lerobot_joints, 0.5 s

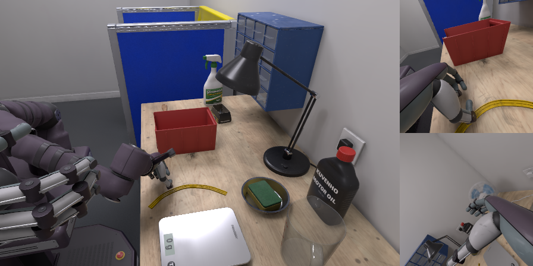R joints 28 -30 -23 105 66 59 -3, 364 -465 426, 72 70 -1, 70 -72 -1, 114, tips 15 -24 137, 21 109 141, 4 109 141, -13 110 136, -28 111 118. L joints -91 80 -58 88 7 69 144, 511 -115 17, 42 4 -91, 9 -100 0, 12, tips 16 -21 122, 16 -63 123, 7 -35 79, -9 -32 70, -22 -32 63. Torso joints 472. Camera 490 -716 591, 17 82 -54, 98 -20 0
{"right_j1.pos": 27.9, "right_j2.pos": -30.0, "right_j3.pos": -23.3, "right_j4.pos": 105.0, "right_j5.pos": 66.3, "right_j6.pos": 59.3, "right_j7.pos": -2.8, "right_grip.pos": 100, "right_thumb_x.pos": 15.1, "right_thumb_y.pos": -24.4, "right_thumb_z.pos": 137.4, "right_index_x.pos": 21.1, "right_index_y.pos": 109.2, "right_index_z.pos": 140.6, "right_middle_x.pos": 3.9, "right_middle_y.pos": 109.5, "right_middle_z.pos": 140.5, "right_ring_x.pos": -12.6, "right_ring_y.pos": 110.0, "right_ring_z.pos": 135.9, "right_little_x.pos": -28.1, "right_little_y.pos": 111.1, "right_little_z.pos": 118.1, "left_j1.pos": -91.5, "left_j2.pos": 79.8, "left_j3.pos": -57.7, "left_j4.pos": 88.2, "left_j5.pos": 7.3, "left_j6.pos": 69.3, "left_j7.pos": 143.9, "left_grip.pos": 11, "left_thumb_x.pos": 15.8, "left_thumb_y.pos": -21.2, "left_thumb_z.pos": 121.7, "left_index_x.pos": 15.6, "left_index_y.pos": -62.7, "left_index_z.pos": 122.9, "left_middle_x.pos": 6.9, "left_middle_y.pos": -34.6, "left_middle_z.pos": 79.3, "left_ring_x.pos": -8.8, "left_ring_y.pos": -32.5, "left_ring_z.pos": 70.3, "left_little_x.pos": -22.4, "left_little_y.pos": -31.7, "left_little_z.pos": 62.7, "t1.pos": 471.6}

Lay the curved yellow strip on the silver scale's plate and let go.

{"right_j1.pos": 27.9, "right_j2.pos": -30.0, "right_j3.pos": -23.3, "right_j4.pos": 105.0, "right_j5.pos": 66.3, "right_j6.pos": 59.3, "right_j7.pos": -2.8, "right_grip.pos": 100, "right_thumb_x.pos": 15.1, "right_thumb_y.pos": -24.4, "right_thumb_z.pos": 137.4, "right_index_x.pos": 21.1, "right_index_y.pos": 109.2, "right_index_z.pos": 140.6, "right_middle_x.pos": 3.9, "right_middle_y.pos": 109.5, "right_middle_z.pos": 140.5, "right_ring_x.pos": -12.6, "right_ring_y.pos": 110.0, "right_ring_z.pos": 135.9, "right_little_x.pos": -28.1, "right_little_y.pos": 111.1, "right_little_z.pos": 118.2, "left_j1.pos": -86.8, "left_j2.pos": 81.4, "left_j3.pos": -57.0, "left_j4.pos": 81.0, "left_j5.pos": 5.6, "left_j6.pos": 69.8, "left_j7.pos": 142.7, "left_grip.pos": 11, "left_thumb_x.pos": 15.8, "left_thumb_y.pos": -21.0, "left_thumb_z.pos": 121.7, "left_index_x.pos": 14.9, "left_index_y.pos": -63.3, "left_index_z.pos": 122.9, "left_middle_x.pos": 6.9, "left_middle_y.pos": -34.9, "left_middle_z.pos": 79.8, "left_ring_x.pos": -8.8, "left_ring_y.pos": -32.5, "left_ring_z.pos": 70.4, "left_little_x.pos": -22.5, "left_little_y.pos": -32.1, "left_little_z.pos": 62.9, "t1.pos": 471.6}
